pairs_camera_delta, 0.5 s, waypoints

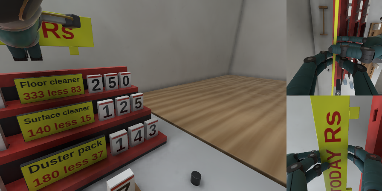R -243 -138 260, -58 -22 78, 1 96 29, 64, tips 0 -42 145, 12 39 146, -12 39 146. L -270 -162 239, -3 94 35, 58 30 -76, 0, tips 0 9 145, 12 -8 147, -12 -8 146. Base. Head -21 18. Camera 214, 0 -95 -31

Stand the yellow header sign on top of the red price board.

R: position x=+17 y=+4 z=-23 rotation rx=+0.0 ry=+0.0 rz=-0.1 grip=+17 thumb thumb_x=+0 thumb_y=-10 thumb_z=+0 index index_x=+0 index_y=+10 index_z=+0 middle middle_x=+0 middle_y=+10 middle_z=+0 | L: position x=+0 y=-1 z=+0 thumb thumb_x=+0 thumb_y=-22 thumb_z=-12 index index_x=+0 index_y=+18 index_z=-9 middle middle_x=+0 middle_y=+16 middle_z=-9 | base forward=+0 left=+0 turn_left=+0.0
